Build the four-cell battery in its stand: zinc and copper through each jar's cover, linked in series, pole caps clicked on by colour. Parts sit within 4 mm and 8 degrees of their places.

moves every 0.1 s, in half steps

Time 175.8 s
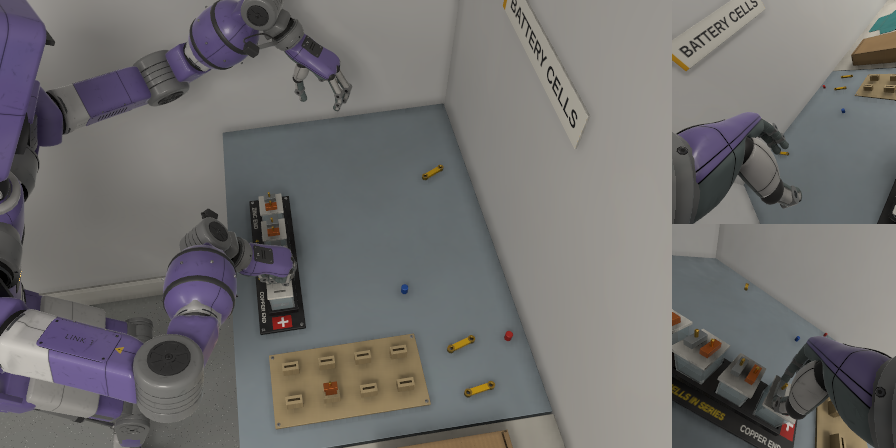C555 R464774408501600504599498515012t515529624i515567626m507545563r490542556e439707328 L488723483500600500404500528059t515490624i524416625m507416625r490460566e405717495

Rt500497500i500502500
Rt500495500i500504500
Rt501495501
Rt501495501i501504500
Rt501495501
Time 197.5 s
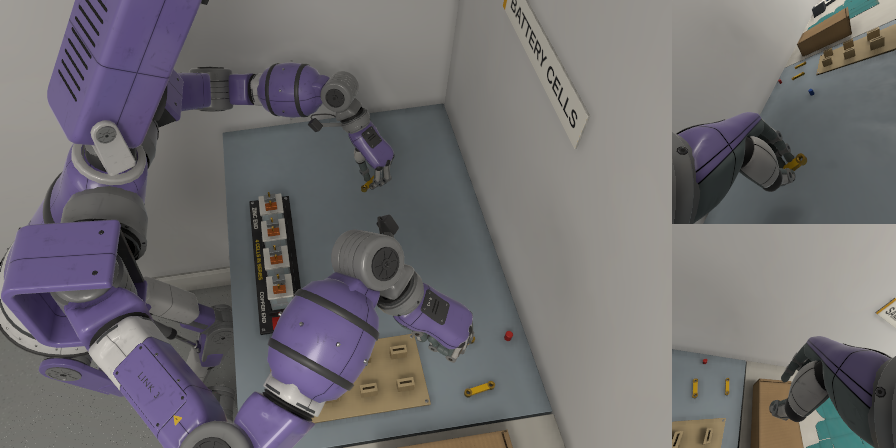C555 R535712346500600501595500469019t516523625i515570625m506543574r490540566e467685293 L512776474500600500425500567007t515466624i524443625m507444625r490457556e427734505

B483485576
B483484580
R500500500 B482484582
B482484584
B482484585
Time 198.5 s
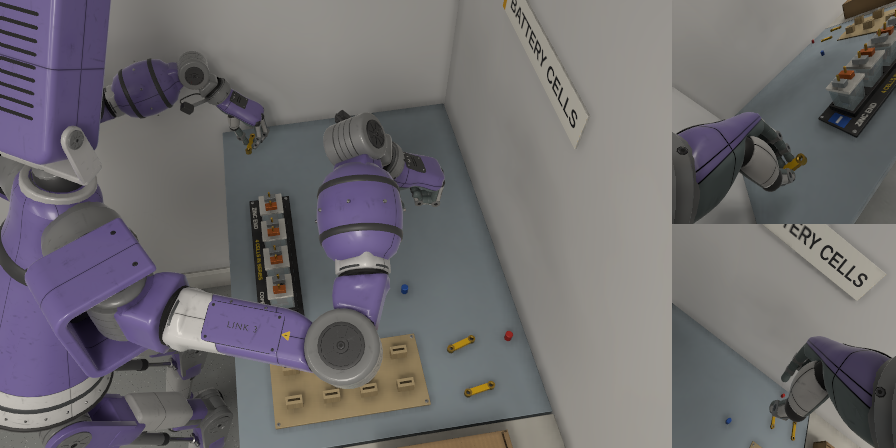C555 R529712410500600501597500526019t516523625i515570625m506543574r490540566e501685329 L439776505500600500401500515007t515466624i524443625m507444625r490457556e351734484

B487488562
B488490554
B490492545
B492494535
B494495526
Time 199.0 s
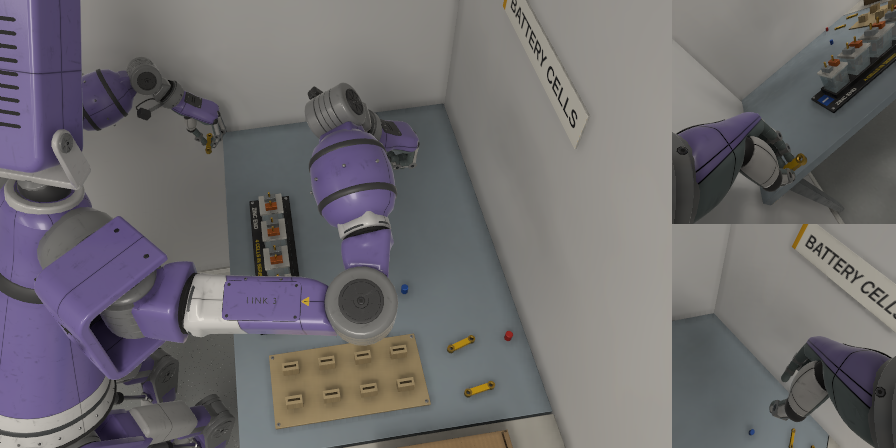C555 R520712427500600501591500542019t516523625i515570625m506543574r490540566e506685343 L416776506500600500400500498007t515466624i524443625m507444625r490457556e331734469

B497497514
hold
hold
hold
hold
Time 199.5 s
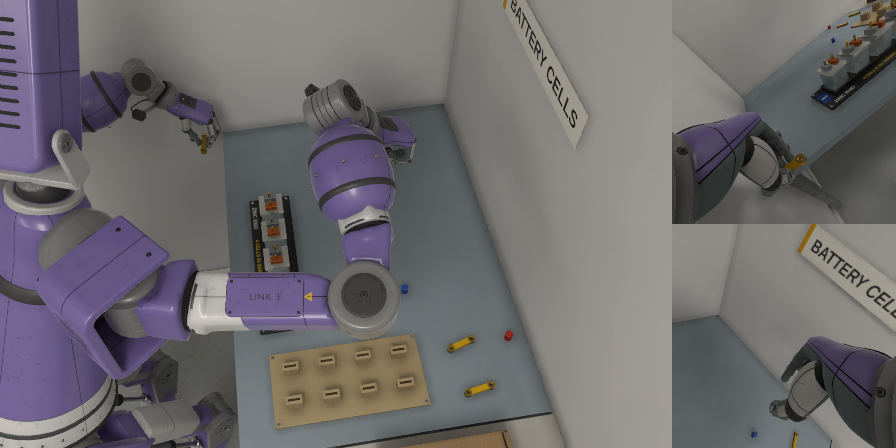C555 R519712429500600501590500543019t516523625i515570625m506543574r490540566e507685345 L414776506500600500400500497007t515466624i524443625m507444625r490457556e329734467

hold
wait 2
L501500498
L503500495
L505500491
L505500489
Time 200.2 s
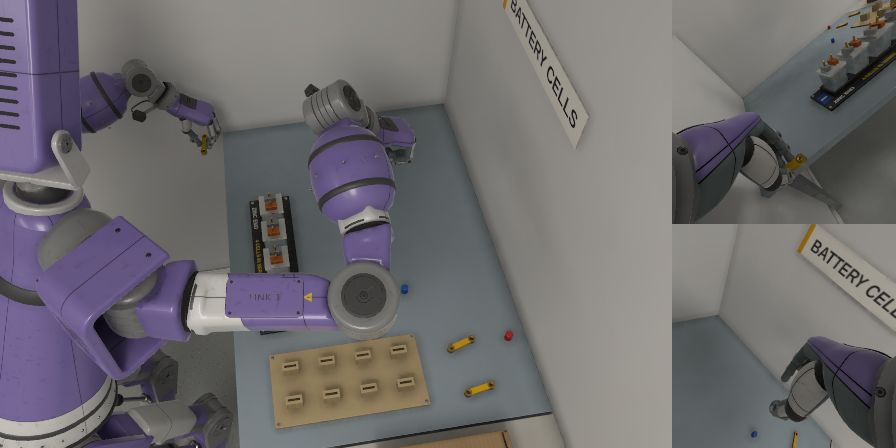C555 R519712429500600501590500543019t516523625i515570625m506543574r490540566e507685345 L415776505500600500400500497007t515466624i524443625m507444625r490457556e329735467

L506498488
L506498488
L505500489t502486496i498506498
L505500489
L505500489
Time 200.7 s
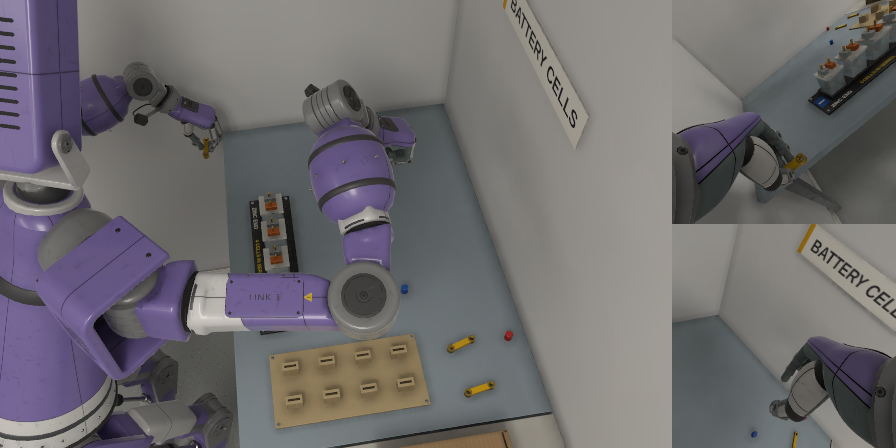C555 R519712429500600501590500543019t516523625i515570625m506543574r490540566e507685345 L416776502500600500400500497007t516466624i524443625m507445625r490457556e329735466

L505498489
L505500489
L505500489
L505500489
L505498489
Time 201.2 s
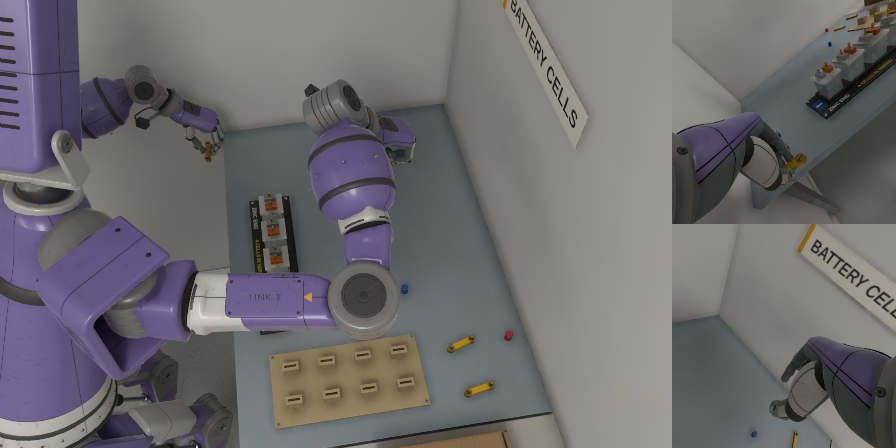C555 R519712429500600501590500543019t516523625i515570625m506543574r490540566e507685345 L417775499500600500400500497007t516466624i523443625m507445625r490457556e329736466

L505498489
L505500489
L505500489
L505500489
L505498489
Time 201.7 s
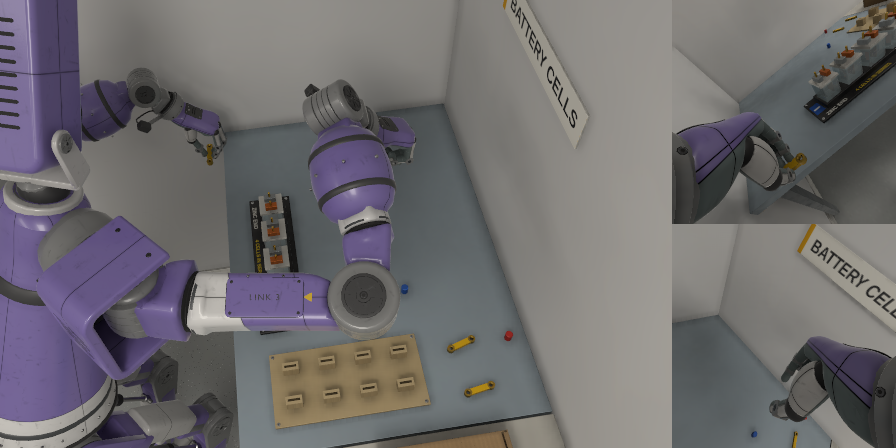C555 R519712429500600501590500543019t516523625i515570625m506543574r490540566e507685345 L419775496500600500400500497007t516466624i523443625m507445625r490457556e329737465

L505500489
L505500489
L505500489
L506498488
L506500488
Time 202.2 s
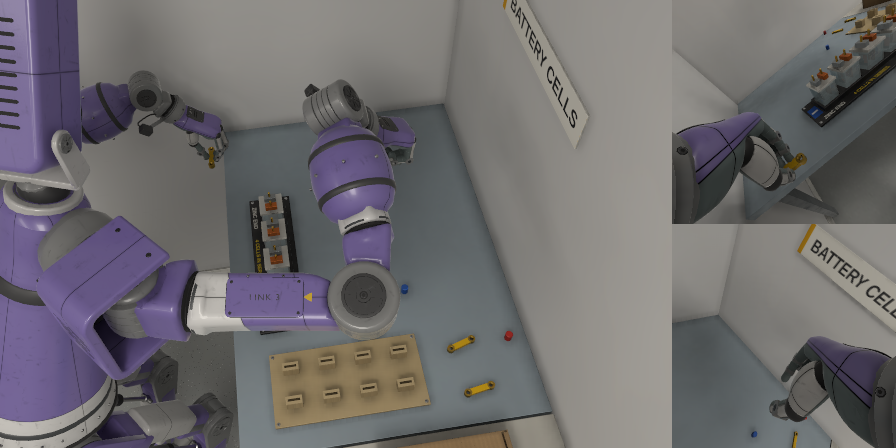C555 R519712429500600501590500543019t516523625i515570625m506543574r490540566e507685345 L420775494500600500400500497007t516466624i523443625m507445625r490457556e330737465

L505500489
L505500489500498500500
L505498489
L505500489t500486496
L506500492
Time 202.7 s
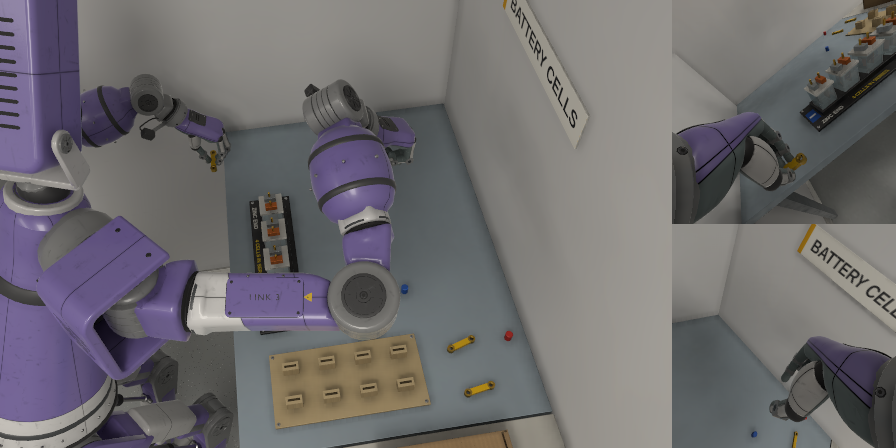C555 R519712429500600501590500543019t516523625i515570625m506543574r490540566e507685345 L422775491500600501400500496007t516466624i523443625m507445625r490457556e330738464

L505500489
L505498489
L505498489
L507498490
L507500490
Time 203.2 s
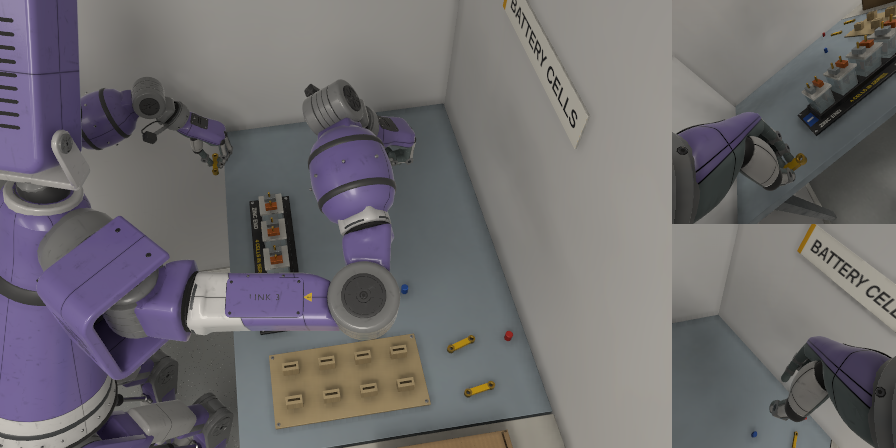C555 R519712429500600501590500543019t516523625i515570625m506543574r490540566e507685345 L423775488500600501400500496007t515466625i523443625m507444625r490457556e331739464

L505500489
L506500488
L506498488
L505498489
L505500491
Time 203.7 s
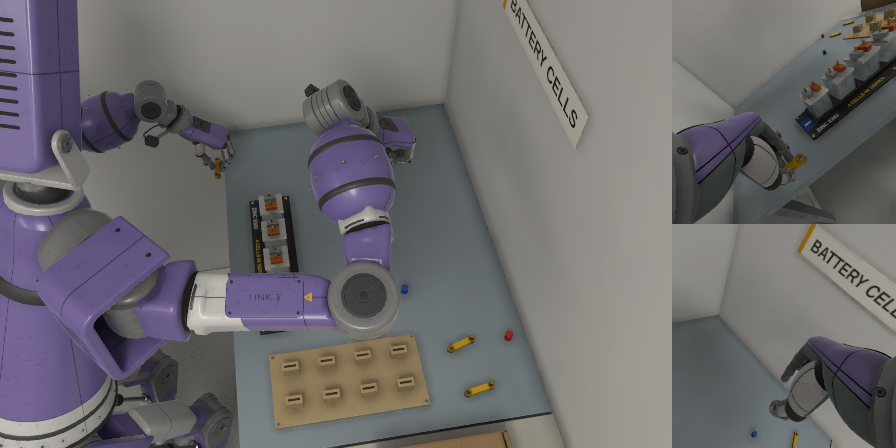C555 R519712429500600501590500543019t516523625i515570625m506543574r490540566e507685345 L425775485500600501400500496007t515466625i523443625m507444625r490457556e332740463

L505500489
L505500489
L505498489
L505500489
L505500489
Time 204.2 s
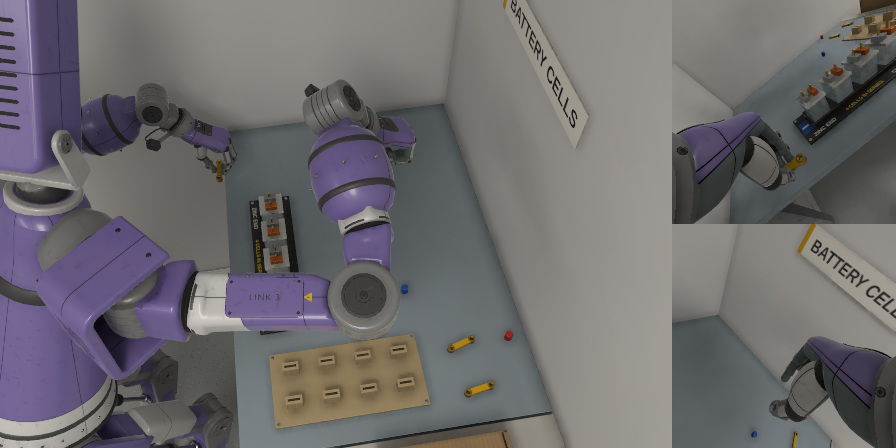C555 R519712429500600501590500543019t516523625i515570625m506543574r490540566e507685345 L426775483500600501400500496007t515466625i523443625m507444625r490457556e333741462

L505500489
L507498490
L508498488
L505500489
L505500489
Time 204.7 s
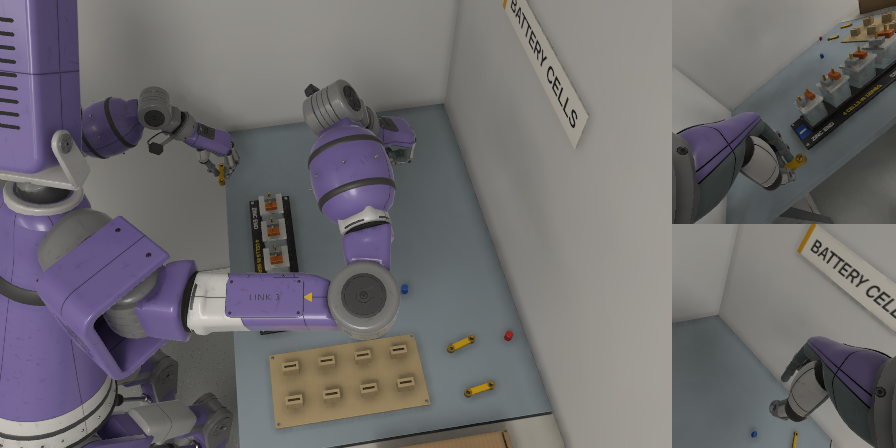C555 R519712429500600501590500543019t516523625i515570625m506543574r490540566e507685345 L428775480500600501400500496007t515466625i523443625m507444625r490457556e334742462

L505500489
L505498489500498500500
L505498489
L505500489
L505500489
